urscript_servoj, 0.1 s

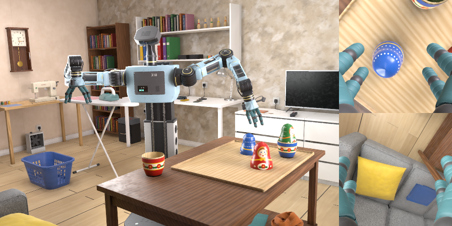R joints 87 77 -65 116 -80 111 130, 391 -338 1105, 0 0 -100, 0 100 0, 112, tips 19 -66 131, 19 66 131, -19 66 131, -19 -66 131. L joints 52 133 -85 115 -94 59 7, 161 636 949, -8 27 -96, 95 31 1, 79, tips 19 47 131, 19 -47 131, -19 -47 131, -19 47 131. Torso joints 719. Base. Camera 2094 619 1339, -96 -24 -17, -24 97 -3
servoj([1.5183, 1.3519, -1.1272, 2.0198, -1.4033, 1.9295, 2.2668]) # right
rq_move(0) # right
set_thumb([0.019, -0.066, 0.131]) # right
set_index([0.019, 0.066, 0.131]) # right
set_middle([-0.019, 0.066, 0.131]) # right
set_ring([-0.019, -0.066, 0.131]) # right
servoj([0.9144, 2.3231, -1.4816, 2.0088, -1.6484, 1.0261, 0.1222]) # left
rq_move(76) # left
set_thumb([0.019, 0.047, 0.131]) # left
set_index([0.019, -0.047, 0.131]) # left
set_middle([-0.019, -0.047, 0.131]) # left
set_ring([-0.019, 0.047, 0.131]) # left
set_torso([0.719])
set_base([0.000, 0.000, 0.0000])

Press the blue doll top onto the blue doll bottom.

servoj([0.8874, 2.3561, -1.5201, 2.1549, -1.7270, 0.9919, 0.2711]) # left
rq_move(75) # left
set_thumb([0.019, 0.048, 0.131]) # left
set_index([0.019, -0.048, 0.131]) # left
set_ring([-0.019, 0.048, 0.131]) # left
set_base([0.000, 0.000, -0.0001])
